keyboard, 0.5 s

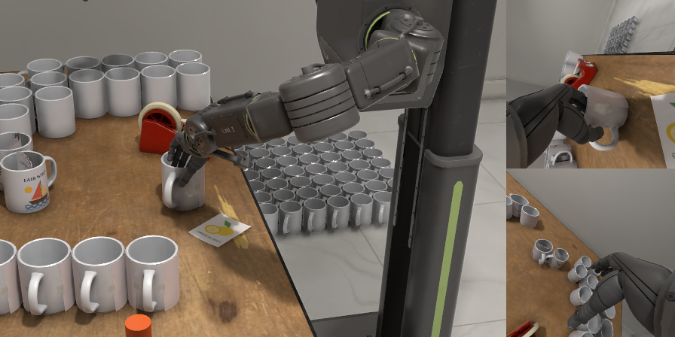R -269 502 1618, 0 100 0, -98 0 -22, 81, tips 13 -10 103, 18 89 104, 3 90 105, -11 90 102, -24 88 86. L -114 777 1384, -41 91 8, -3 8 -100, 30, tips 13 -18 104, 17 -60 105, 3 -61 105, -10 -62 103, -23 -63 92. Camera 1654, 1 48 88, 100 -2 0

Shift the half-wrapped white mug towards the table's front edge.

L> x14 thumb 0 -7 0 index 0 8 0 middle 0 10 0 ring 0 11 0 little 0 8 0
